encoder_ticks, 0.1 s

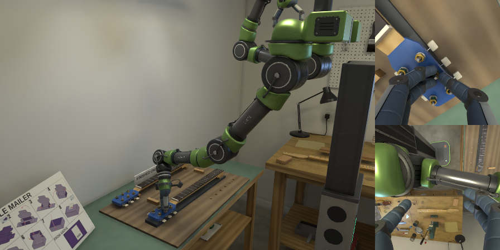R joints 14 93 114 9 104 -9, 222 -274 1747, -17 4 -98, 99 0 -17, 90, tips 0 -54 146, 12 53 147, -12 53 147. L joints -5 30 46 -27 -106 -43, 573 227 927, -1 1 -100, -68 73 1, 1, tips 0 10 145, 12 -9 146, -12 -8 146. Torso joints 836. Base. Camera -177 1191 1672, 53 -81 -27, -84 -55 1
2209,3103,3347,2154,3229,1949,90,0,-54,146,12,53,147,-12,53,147,1993,2388,2570,1742,840,1563,1,0,10,145,12,-9,146,-12,-8,146,836,0,0,2048

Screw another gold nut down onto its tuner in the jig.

2209,3103,3346,2154,3229,1949,90,0,-54,146,12,53,147,-12,53,147,1982,2361,2613,1692,877,1463,0,0,6,143,12,-5,145,-12,-5,145,835,0,0,2048
